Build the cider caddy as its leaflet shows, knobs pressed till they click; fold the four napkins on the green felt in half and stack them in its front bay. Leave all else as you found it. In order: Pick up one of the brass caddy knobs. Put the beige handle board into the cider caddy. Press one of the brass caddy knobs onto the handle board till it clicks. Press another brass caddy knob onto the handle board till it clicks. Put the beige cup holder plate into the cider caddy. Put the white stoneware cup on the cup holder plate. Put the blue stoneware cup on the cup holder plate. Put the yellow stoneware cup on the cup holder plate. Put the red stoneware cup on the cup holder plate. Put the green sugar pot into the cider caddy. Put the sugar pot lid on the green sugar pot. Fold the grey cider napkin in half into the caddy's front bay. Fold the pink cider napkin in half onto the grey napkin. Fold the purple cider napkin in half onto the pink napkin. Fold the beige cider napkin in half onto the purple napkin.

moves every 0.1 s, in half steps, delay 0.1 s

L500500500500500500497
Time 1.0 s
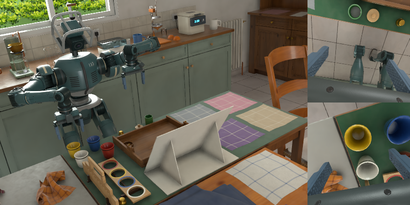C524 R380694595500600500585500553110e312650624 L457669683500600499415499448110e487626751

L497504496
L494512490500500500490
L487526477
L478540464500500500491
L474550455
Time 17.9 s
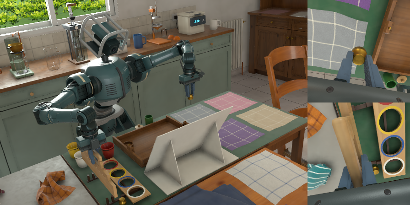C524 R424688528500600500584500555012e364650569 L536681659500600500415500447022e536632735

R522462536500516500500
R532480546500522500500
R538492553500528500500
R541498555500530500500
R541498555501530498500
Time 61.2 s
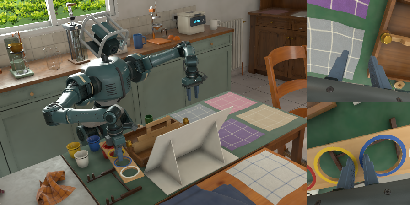C524 R447701544500600500541500409016e375652567 L539684652500600499415500447039e537633728

R507500513500530500500
R508500511500530500500
R508500511500530500500
R507500513500530500500
R507498513500530500500
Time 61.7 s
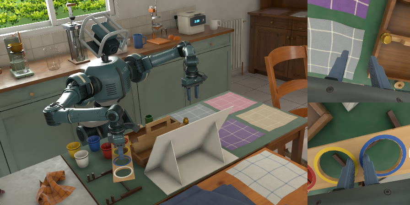C524 R448701547500600500513500401016e376652567 L539684652500600499415500447039e537633728

R505498512500530500500
R505498512500530500500
R507500513500530500500
R507500513500530500500
R505500512500530500500
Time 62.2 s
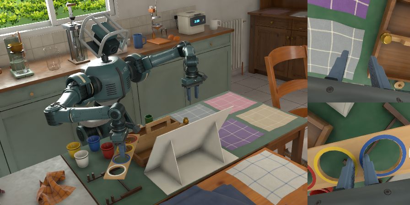C524 R450701550500600500485500401016e377652567 L539684652500600499415500447039e537633728

R505500512502530501500
R507500513502530501500
R507498513500530500500
R507498513500530500500
R507500513500530500500
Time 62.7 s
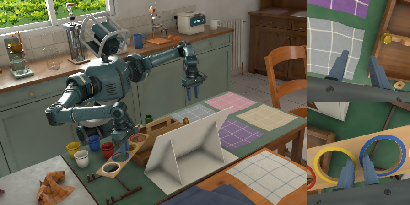C524 R452701554500600500454500411016e379652567 L539684652500600499415500447039e537633728

R507500513500530500500
R511498514500528500500e509490500
R518498521500528500500
R535498532501528498500
R552500543501526498500
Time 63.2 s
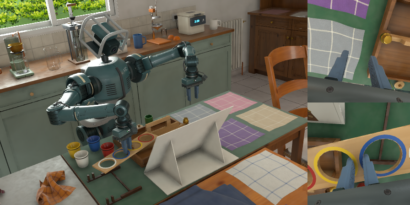C524 R456700558500600500431500427016e382651567 L539684652500600499415500447039e537633728

R563500548500524500500
R567500553500522500500
R569500554500518500500
R568500556500512500500
R568500556
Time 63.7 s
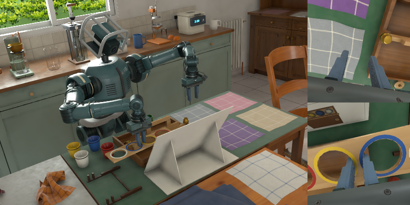C524 R471701571500600500419500442016e396651568 L539684652500600499415500447039e537633728

R567502557
R567502557
R568502556
R564504556
R554510553
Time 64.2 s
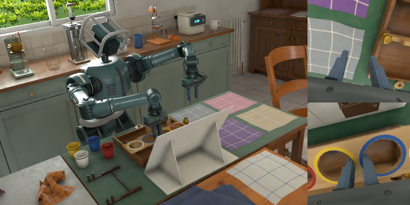C524 R492701588500600500417500444016e420651576 L539684652500600499415500447039e537633728

R536520543
R519530532
R507536522
R500536513
R499528506
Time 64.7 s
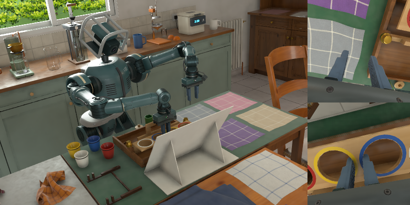C524 R499708597500600500417500444016e426654579 L539684652500600499415500447039e537633728

R499518502500502500500
R500508500
hold
hold
hold
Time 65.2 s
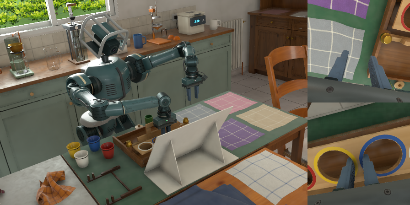C524 R499712598500600500417500444016e426656579 L539684652500600499415500447039e537633728

R499500502
R498504504
R499508506500498500500
R499510506
R499510506
R498512504
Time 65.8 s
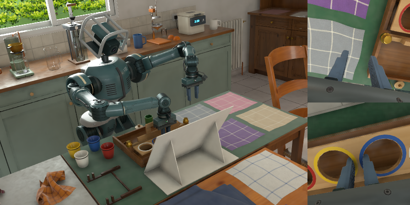C524 R499714599500600500417500443016e426657579 L539684652500600499415499447039e537633728

R499514502
R499514502
R500510500
R500506500
R500504500
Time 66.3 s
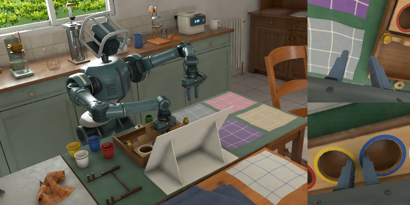C524 R498717599500600500417500444016e426659579 L539684652500600499415500447039e537633728

hold
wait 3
R499500502
hold
R501502503
R501504503
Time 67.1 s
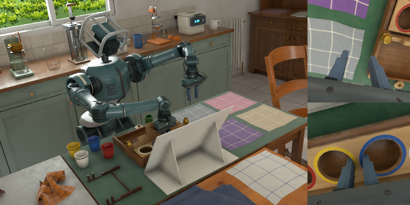C524 R498718600500600500418500443016e426659579 L539684652500600499415500447039e537633728

R499506502
R500506500
R500508500
hold
R500510500
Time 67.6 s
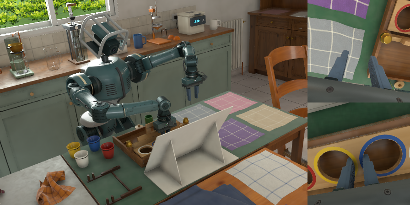C524 R498718600500600499418500443016e426659580 L539684652500600499415500447039e537633728

hold
hold
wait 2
R498506499
R497502501
R497500501
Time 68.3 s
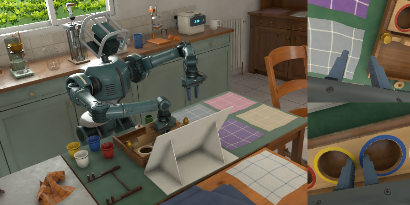C524 R498718600501600499418500443016e426659580 L539684652500600499415499447039e537633728

R499500502
hold
hold
R500502500
R500504500
R500506500
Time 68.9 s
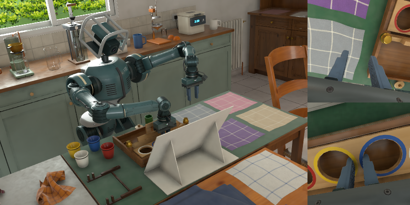C524 R498719600500600500417500444016e426660580 L539684652500600499415500447039e537633728

R500504500
R500502500
hold
hold
R500502500
R500504500
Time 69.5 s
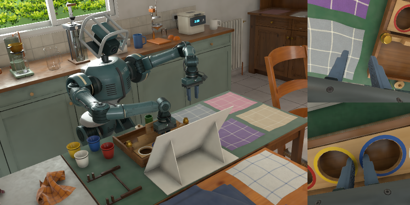C524 R498720600500600500417500444016e426660580 L539684652500600499415500447039e537633728

R500506500
R500506500
R500506500
hold
R498506499
hold
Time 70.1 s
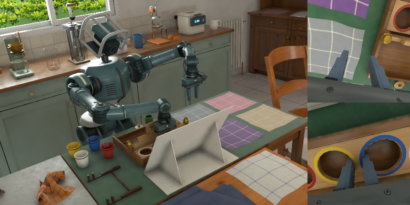C524 R498721600500600501417500444016e426661580 L539684652500600499415500447039e537633728

hold
R500504500
hold
R500504500498500499510
R498502499498500499504
R498496499498500499512
R500486500
R502470501500500500509
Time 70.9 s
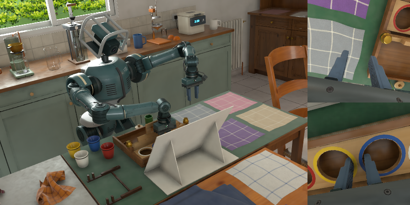C524 R498720600500600500418500443026e426661580 L539684652500600499415500447039e537633728

R501454498
R502444496
R501440498
R501446498
R503460499
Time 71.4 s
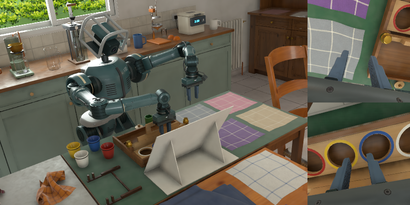C524 R498707600500600500418500443030e426655579 L539684652500600499415500447039e537633728

R501478498
R500492500
hold
hold
R490498493500500500503
